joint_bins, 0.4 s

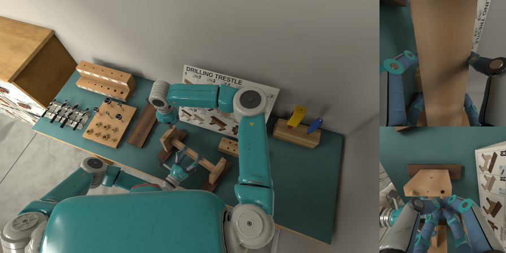R joints 90 31 -82 90 -86 82 -20, 448 -48 209, 0 0 -100, 10 -99 0, 1, tips 0 -8 122, 8 0 123, 0 7 123, -7 0 123. L joints 49 6 -106 92 -52 -75 -25, 344 -127 88, 79 -62 -2, 44 54 71, 78, tips 0 48 123, 44 0 123, 0 -43 122, -49 0 122. Torso joints 570. Base. Camera 28 -166 1025, 44 4 -90, -4 -100 -7

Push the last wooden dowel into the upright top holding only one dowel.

126 127 126 128 125 126 128 0 128 128 128 128 128 128 129 128 129 128 128 128 128 128 128 128 128 128 128 127 128 128 128 128 128 128 128 128 128 128 128 128 128 128 128 128
